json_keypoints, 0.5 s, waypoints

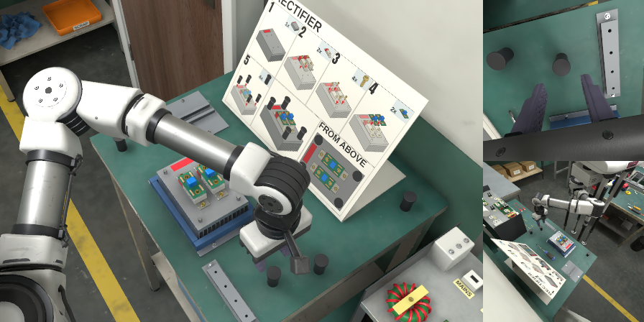R 630 61 93, -1 1 -100, -98 -21 1, 43. Base. Camera 429 -288 906, 23 55 -80, 93 -38 0
{"arm": {"points": [630.4, 60.3, 213.0, 660.2, 67.8, 92.9, 598.9, 54.4, 93.2]}, "base": [0.0, 0.0, 0.000]}

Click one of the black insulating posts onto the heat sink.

{"arm": {"points": [633.3, 52.0, 159.8, 663.0, 59.2, 39.6, 601.7, 45.8, 40.0]}, "base": [-0.1, 0.0, 0.000]}
